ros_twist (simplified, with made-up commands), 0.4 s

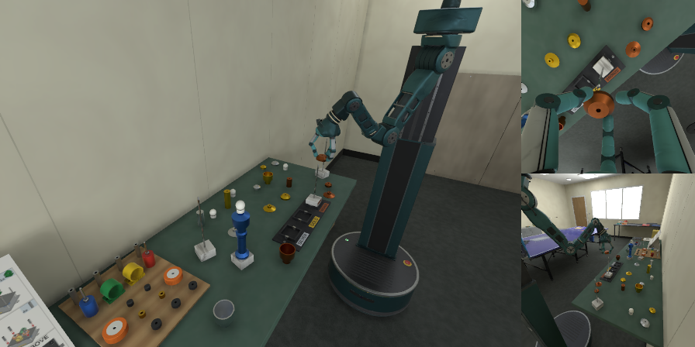R 406 -292 267, 0 0 -100, -28 96 0, 44, tips 0 -35 152, 19 11 149, -29 17 152. Base. Camera 1383 0 697, -75 -47 -47, -54 84 1

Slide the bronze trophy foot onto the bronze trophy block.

twist: {linear: {x: 0.019, y: 0.003, z: -0.035}, angular: {x: 0.00, y: 0.00, z: 0.02}}
gripper: {position: 0.029}
thumb: {thumb_x: 0.000, thumb_y: 0.000, thumb_z: 0.000}
index: {index_x: 0.000, index_y: 0.000, index_z: 0.000}
middle: {middle_x: 0.000, middle_y: 0.000, middle_z: 0.000}
cmd_vel: {linear: {x: 0.000, y: 0.000}, angular: {z: 0.000}}
